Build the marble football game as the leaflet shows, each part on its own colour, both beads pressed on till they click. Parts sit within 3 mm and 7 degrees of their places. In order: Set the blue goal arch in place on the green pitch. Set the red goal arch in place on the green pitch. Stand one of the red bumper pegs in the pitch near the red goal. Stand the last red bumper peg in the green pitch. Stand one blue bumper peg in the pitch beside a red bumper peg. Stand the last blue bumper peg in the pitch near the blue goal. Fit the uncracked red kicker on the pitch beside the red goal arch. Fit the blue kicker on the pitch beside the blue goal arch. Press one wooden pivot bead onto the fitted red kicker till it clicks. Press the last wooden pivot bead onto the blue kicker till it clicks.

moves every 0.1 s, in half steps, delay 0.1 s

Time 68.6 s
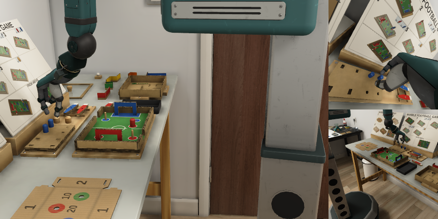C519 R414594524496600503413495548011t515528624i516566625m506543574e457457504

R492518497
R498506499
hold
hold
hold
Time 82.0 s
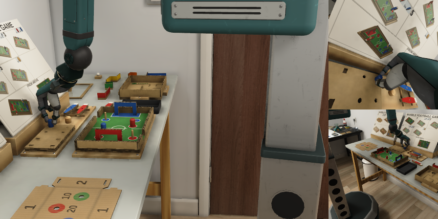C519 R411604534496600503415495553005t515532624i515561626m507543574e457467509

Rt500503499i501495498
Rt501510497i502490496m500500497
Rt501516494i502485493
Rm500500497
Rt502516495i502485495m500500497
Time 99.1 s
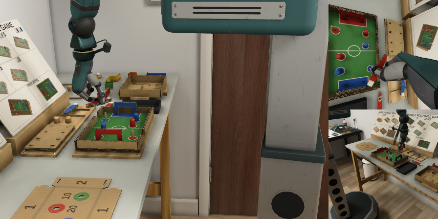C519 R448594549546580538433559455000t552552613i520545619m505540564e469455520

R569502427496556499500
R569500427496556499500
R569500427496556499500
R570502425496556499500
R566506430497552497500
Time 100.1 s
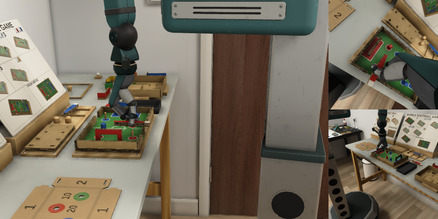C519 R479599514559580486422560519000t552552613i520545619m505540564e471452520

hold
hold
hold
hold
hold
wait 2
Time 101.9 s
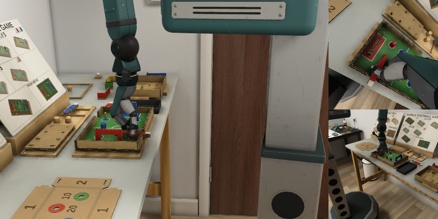C519 R479606513558580484423560522000t552551613i521545620m505540564e469459522

hold
hold
Rt503494502i500501500
Ri500501500
Rt502494502i500500501
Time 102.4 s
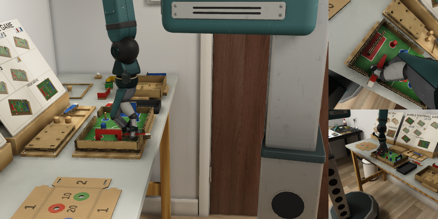C519 R479607513558580484423560522000t554549614i520545619m505540564e469460522

Rt502496501i500499500
Rt500501500i500499500
hold
Rt500503499
hold
Rt500501500
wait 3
R502492501t500501500
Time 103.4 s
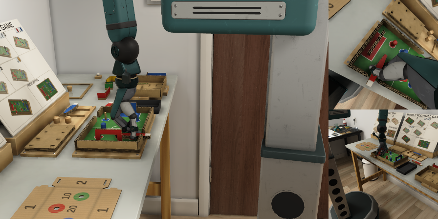C519 R479608513558580484423560522000t555547615i520545619m505540564e469460522

R502482501
R501474503
R499470502
R500460500
R500456500
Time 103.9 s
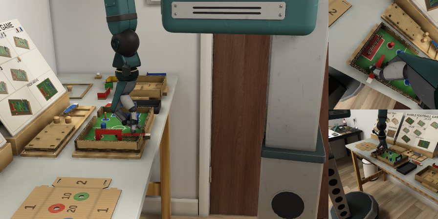C519 R480602513558580484423560522000t555548615i520545619m505540564e470455522

R501470498
hold
hold
R499500502
hold
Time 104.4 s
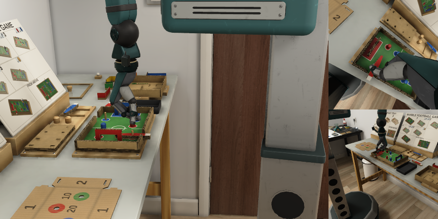C519 R480596513558580484423560522000t555548615i520545619m505540564e472449520

hold
hold
Rt503486503i500501500
Rt504485502
Rt504485501
Rt504487500
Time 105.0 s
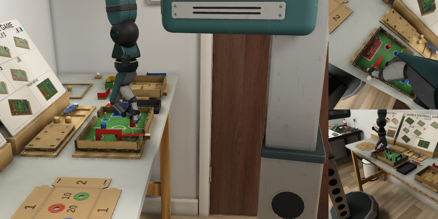C519 R480596513558580484423560522000t558537617i520545619m505540564e472449520

Rt503490499
Rt503494499
Rt503497499
Rt503499499
Rt503500499
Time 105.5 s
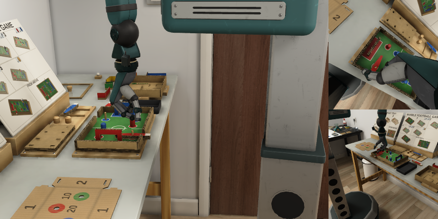C519 R480596513558580484423560522003t564526615i520546619m505540564e472449520

Rt503500498
Rt503501498
Rt503501498
R497500501500502500500t503501499
R490494511500512500500t503500499
R480490527500524500500t503500498
R465492545500540500500t503500498
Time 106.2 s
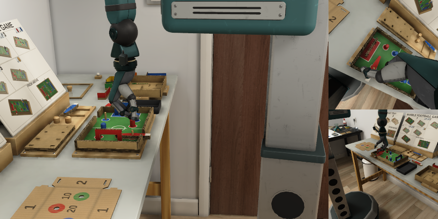C519 R478596515557580480424560526002t569526612i520546619m505540564e472448520

R450496561500554500500
R441500568500560500500
R438500571500562500500
R436500570500562500500
R436500570502562501500
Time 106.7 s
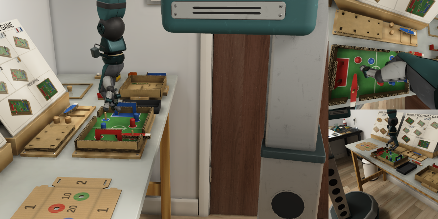C519 R463595531540580454448561560001t572527611i520546619m505540564e475450523

R432500569502562501500
R432500569500562500500
R431500568502560501500
R431500567502560501500
R430500564502558501500
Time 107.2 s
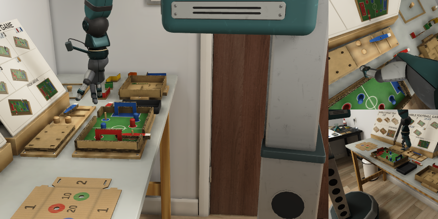C519 R444595549509580440489560579001t572527611i520546619m505540564e474457526

R428500563502556501500
R429502561502554501500
R435508555502550501500
R459522536502532501500
R481532517502516501500
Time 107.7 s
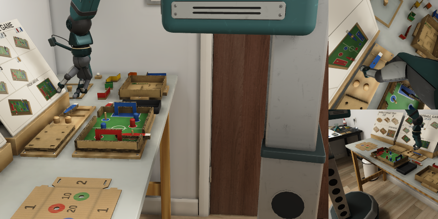C519 R425596565480580443527560575001t572527611i520546619m505540564e472471527

R494524506
R497510501
hold
hold
R500500500500500500500t500489500
Rt496504502
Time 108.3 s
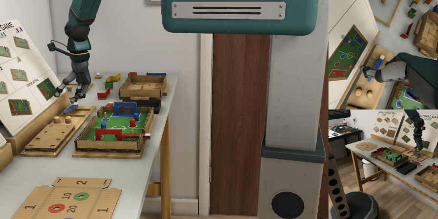C519 R423600566477580444530560574001t572527611i520546619m505540564e471477527

Rt491521501
Rt491526499
Rt492526496
Rt494518496
hold
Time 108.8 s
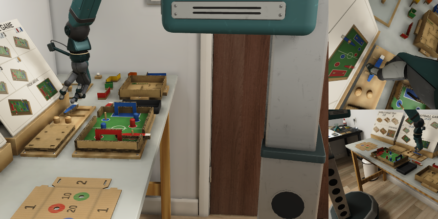C519 R423600566477580444530560574000t563546611i520546619m505540564e471478527

hold
hold
hold
R500512500t500498501
R500524500
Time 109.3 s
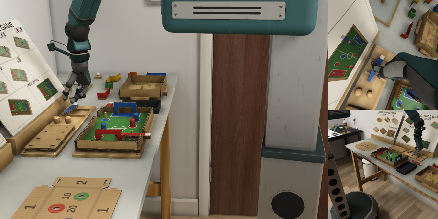C519 R423601566477580444530560574000t559557608i520546619m505540564e471477527

R501528498
R501526498t500498501
R501524498
R500518500
R500510500t500499500
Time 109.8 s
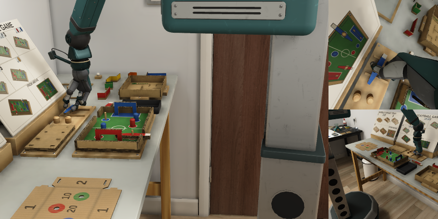C519 R423607566477580444530560574000t559555610i520546619m505540564e471484527

hold
Rt500499500
hold
Rt496500502
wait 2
Rt496500501
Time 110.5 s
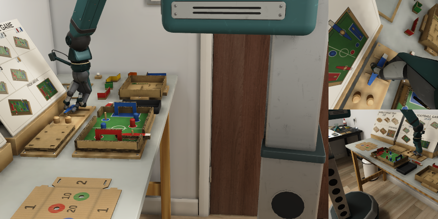C519 R423608566477580444530560574000t556554611i520546619m505540564e472485527

Rt496499502
hold
Rt496498502i500499500
Rt496498502
Rt496498502i500499500
